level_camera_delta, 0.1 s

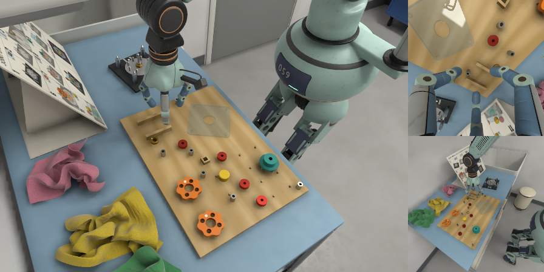R -64 525 520, -1 100 0, -83 -1 -56, 60, tips 0 -38 147, 33 19 147, -33 20 147. Base. Camera 606, 4 77 64, 100 -6 0

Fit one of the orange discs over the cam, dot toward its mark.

R523505448500504499501t500500500i500501500m500500500
